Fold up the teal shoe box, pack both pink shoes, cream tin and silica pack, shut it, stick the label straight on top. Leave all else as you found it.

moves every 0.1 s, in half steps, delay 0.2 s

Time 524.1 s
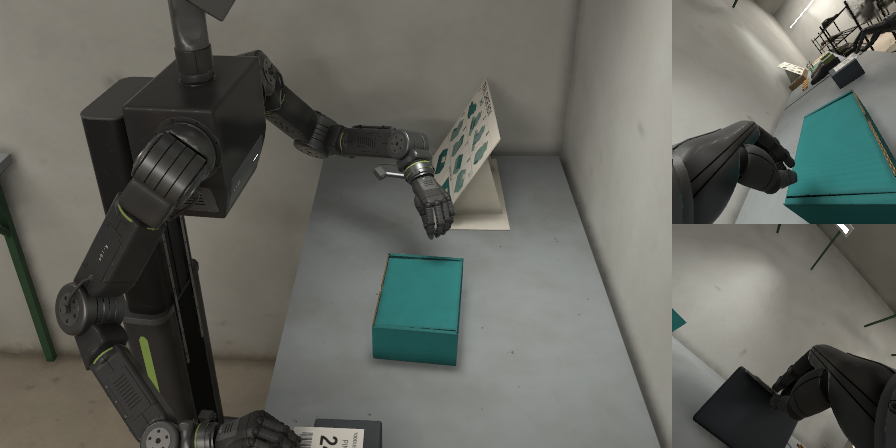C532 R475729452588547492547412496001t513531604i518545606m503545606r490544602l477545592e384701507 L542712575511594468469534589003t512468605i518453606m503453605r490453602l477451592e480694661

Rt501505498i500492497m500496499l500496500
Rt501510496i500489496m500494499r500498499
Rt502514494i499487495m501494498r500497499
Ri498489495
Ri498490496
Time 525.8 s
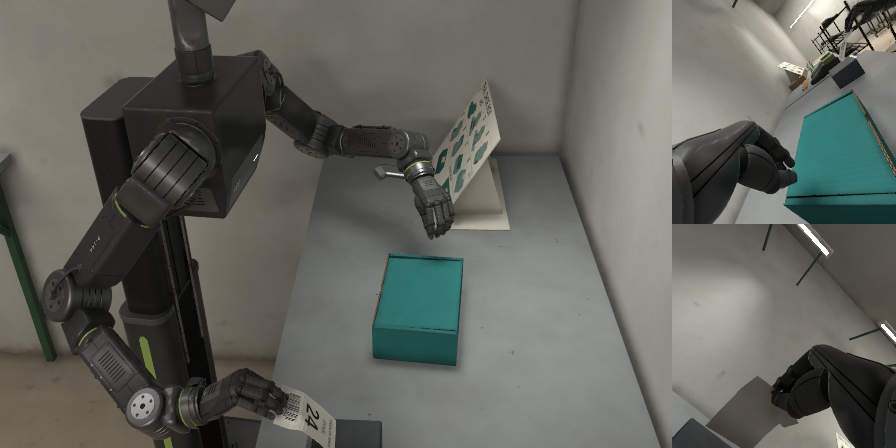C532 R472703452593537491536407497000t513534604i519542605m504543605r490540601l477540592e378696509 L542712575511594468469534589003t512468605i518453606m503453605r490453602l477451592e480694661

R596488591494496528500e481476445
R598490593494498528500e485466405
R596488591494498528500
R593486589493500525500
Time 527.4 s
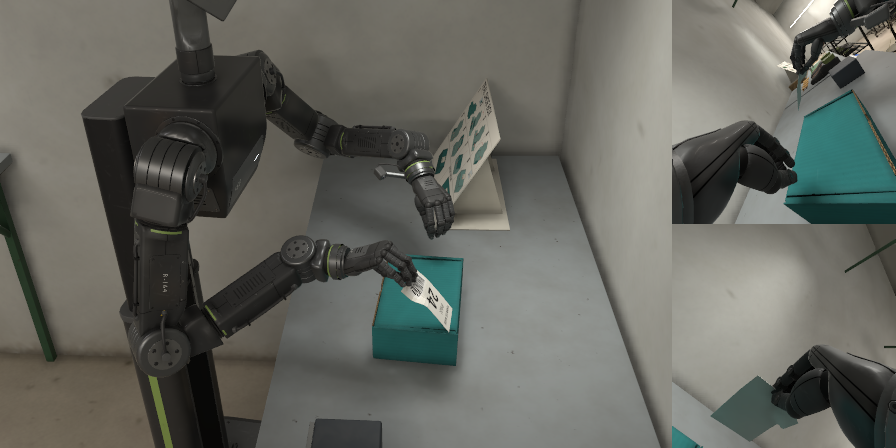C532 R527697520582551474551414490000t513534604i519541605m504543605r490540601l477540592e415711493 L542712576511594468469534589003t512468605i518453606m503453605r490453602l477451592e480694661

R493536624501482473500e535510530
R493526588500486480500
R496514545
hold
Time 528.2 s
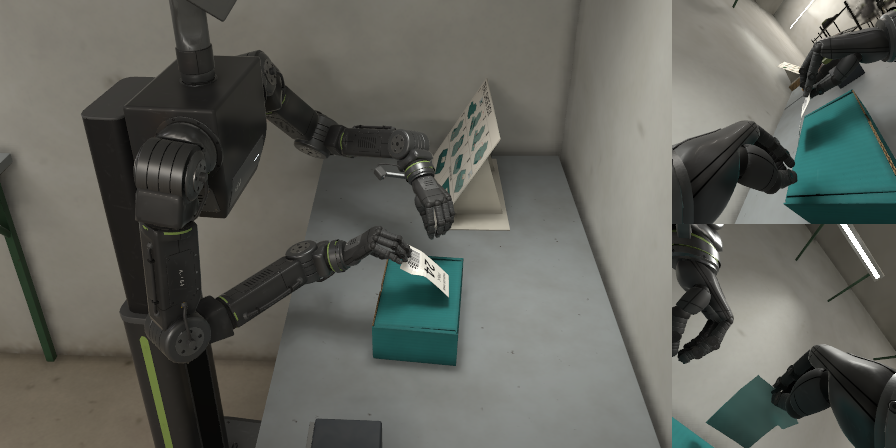C532 R526704547592534483533406494000t513534604i519542605m504543605r490540601l477540592e420714506 L542712576511594468469534589003t512468605i518453606m503453605r490453602l477451592e480694661

R500500497
R499500494t502512496m500494497
R498500496
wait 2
R497506500503502500500 L501502488
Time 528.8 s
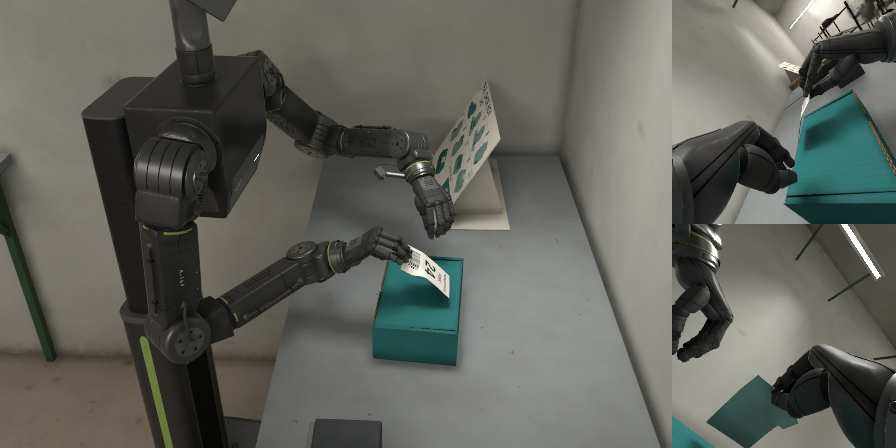C532 R526704546592534483534406494000t513534604i519542605m504543605r490540601l477540592e421714505 L542712576511594468469534589003t512468605i518453606m503453605r490453602l477451592e480694661

R497512500504506498500 L505506476
R497516500506508499500 L507510468
R497518500504508501500 L508510466
R494526501505506504500 L507510468
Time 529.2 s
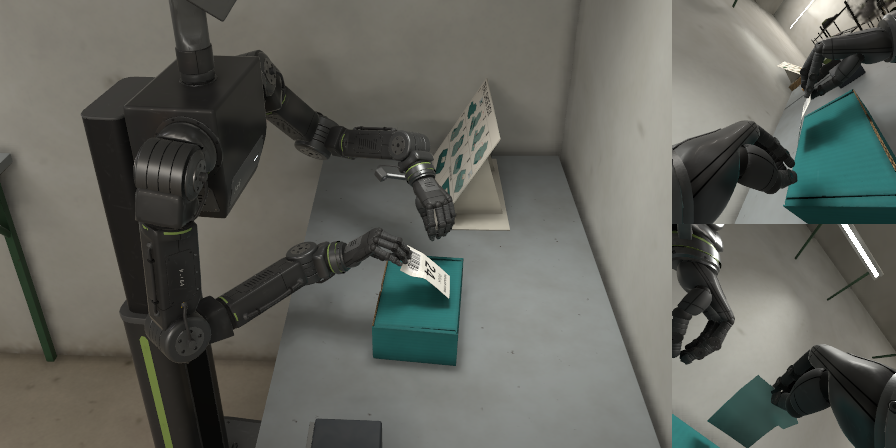C532 R526706547592534482533406492000t513534604i519542605m504543605r490540601l477540592e421714506 L543712574511594468469534589003t512468605i518453606m503453605r490453602l477451592e480694659

R490534503504504508500 L507510468
R482544504503502515500 L507510468
R475550503503500522500 L507510465
R476548502503498522500 L508510466
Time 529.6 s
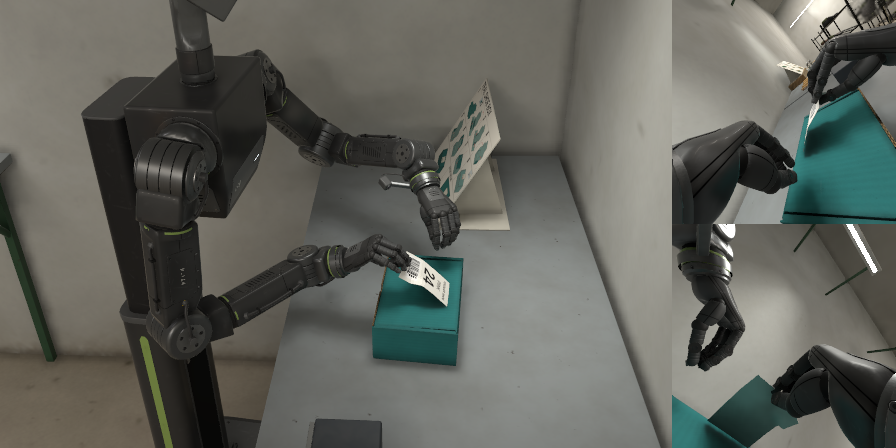C532 R526710547591536479535407489000t513534604i519542605m504543605r490540601l477540592e420715509 L544714568511594468469534589003t512468605i518453606m503453605r490453602l477451592e483696654

R482538501504500518500 L508510466
R487532500503500515500 L507510468
R492528501503500512500 L507508468
R493520500501500508500 L504506478
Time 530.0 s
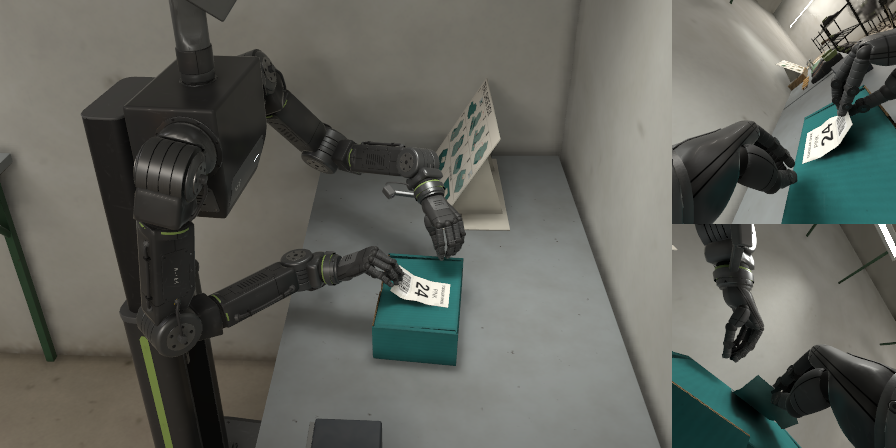C532 R522719547586548480546412487000t513534604i519542605m504543605r490540601l477540592e416714510 L546717562511594468469534589003t512468605i518453606m503453605r490453602l477451592e485698649

hold
hold
hold
hold
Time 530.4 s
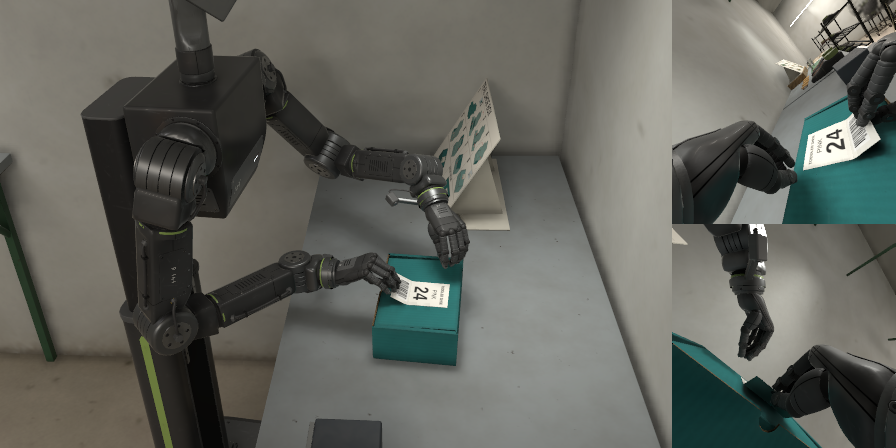C532 R521723548583553481551415486000t513533604i519541605m504542605r490542602l477540592e414714511 L547718558511594468469534589003t512468605i518453606m503453605r490453602l477451592e487699645

L493504477
L487512452
Rt503512495m500495497r500497498 L484516435
L481518433
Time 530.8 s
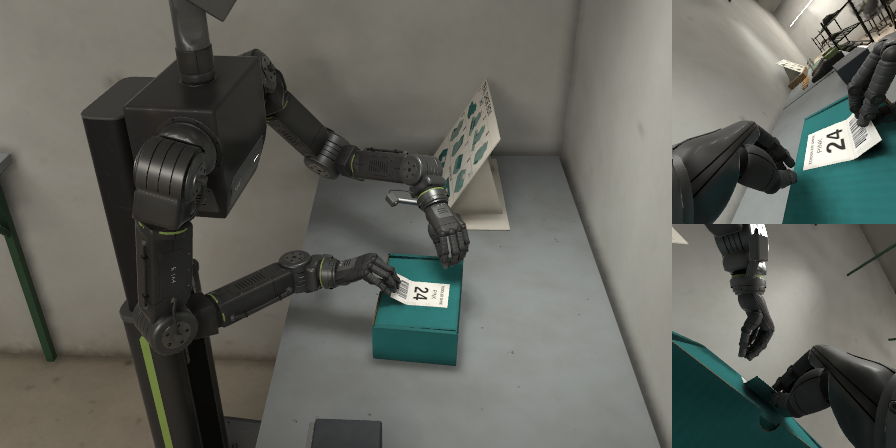C532 R521723548583553481551415486000t513533604i519541605m504542605r490542602l477540592e414714511 L547718557511594468469534589003t512468605i518453606m503453605r490453602l477451592e487699645

L482522441
L482530454
L485528471
L484520488
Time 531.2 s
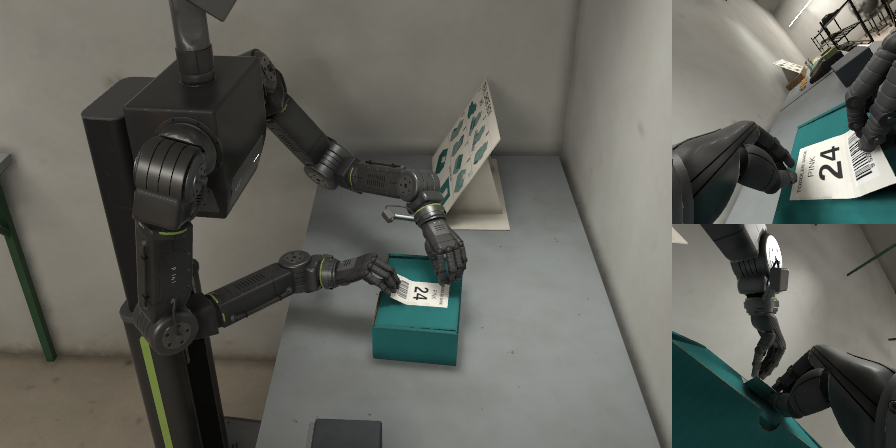C532 R521723547583553481551415486000t514533604i519541605m504542604r489541601l477540592e414714511 L545722546511594468469534589003t512468605i518453606m503453605r490453602l477451592e487702636

L474514501t501501500
L464512505t503504501
L455510506
Rt501513495i498492497 L455508506t504509503
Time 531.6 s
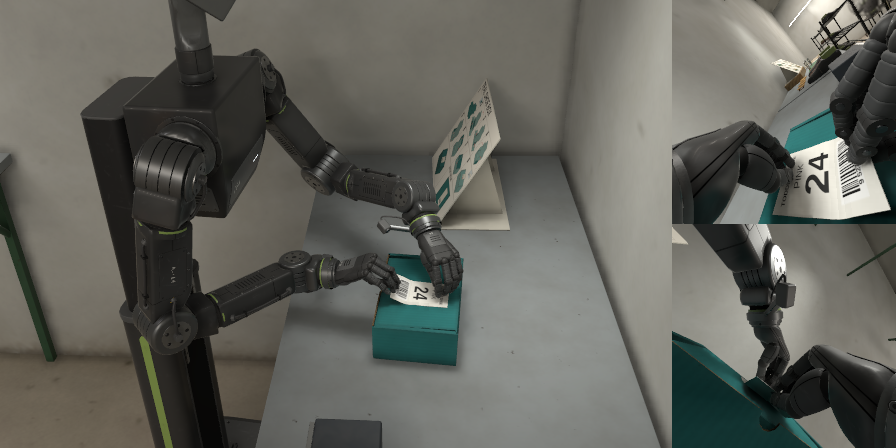C532 R521723548583553481551415486000t514533604i519541605m504542604r489541601l477540592e414714511 L542725543512594467469535588000t509463603i518453606m503453605r490453602l477451592e485704634

L472512504t504511504
L492518501t505512504
L500520500502500501500t505514505
L501518498t506516505m500501500
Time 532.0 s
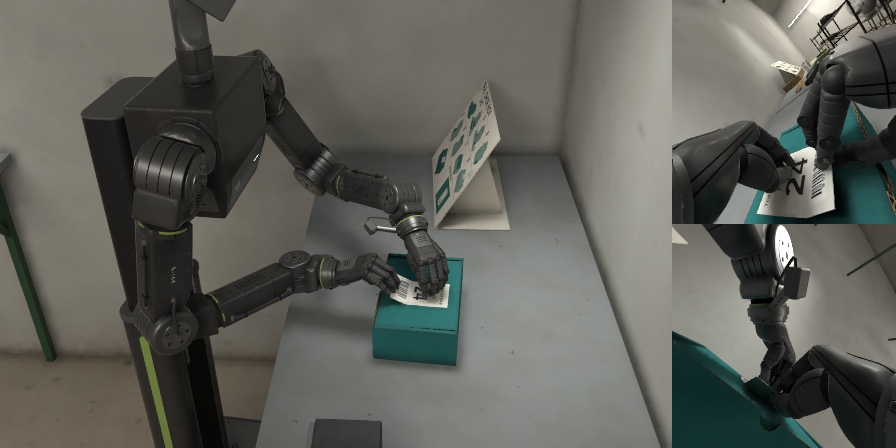C532 R521723548583553481551415486000t514533604i518541605m504542604r489541601l477540592e414714511 L536725544512594467469535588000t511461602i518453606m503453605r490453602l477451592e481705637

Lt505518505
L500518497t505521505
Lt505522506
Rt501510497i499495498m500497498 Lt505523506
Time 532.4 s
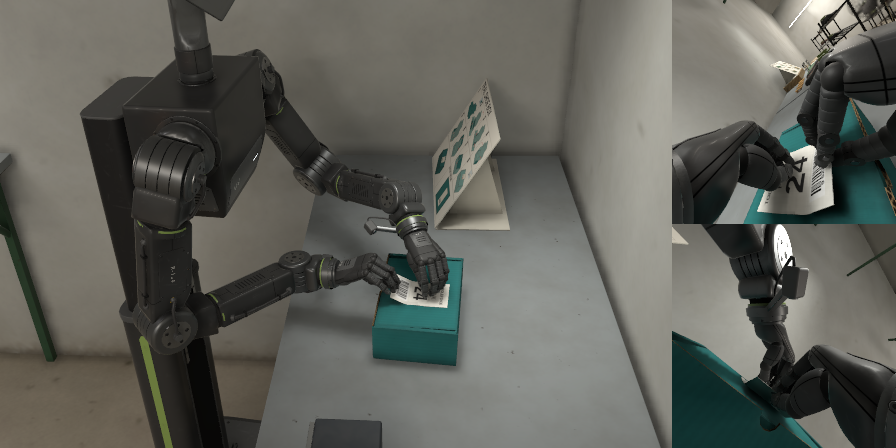C532 R521723548583553481551415486000t513533604i518541605m504542604r489541601l477540592e414714511 L536726544512594467469535588000t512460602i518452606m503453605r490453602l477451592e481705637

R498496499t500503499i500498499m500499499r500499500 Lt505525506
R498494499t500499500i500501500m500501500r500501500 Lt505526505
R500494497t500499500i500502501r500502500l500502500 Lt505528505
R498492499t500499499i500503501m500503500r500503500l500503500 Lt505529504
Rt500499499i500504501m500503500r500503500l499504500 Lt505530504
